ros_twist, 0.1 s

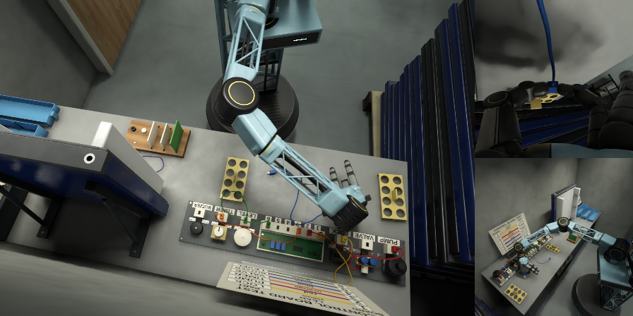R 797 238 60, -32 45 -83, -94 -22 24, 13, tips 0 -21 157, 30 119 161, 0 16 160, -30 125 156. Base. Camera 993 -209 1140, -36 3 -93, 15 99 -3

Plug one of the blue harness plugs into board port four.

twist: {linear: {x: -0.008, y: -0.063, z: 0.167}, angular: {x: -0.27, y: 0.85, z: -0.71}}
gripper: {position: 0.000}
thumb: {thumb_x: 0.000, thumb_y: 0.000, thumb_z: 0.000}
index: {index_x: 0.000, index_y: 0.000, index_z: 0.000}
middle: {middle_x: 0.000, middle_y: 0.000, middle_z: 0.000}
ring: {ring_x: 0.000, ring_y: 0.000, ring_z: 0.000}
cmd_vel: {linear: {x: 0.000, y: 0.000}, angular: {z: 0.00}}
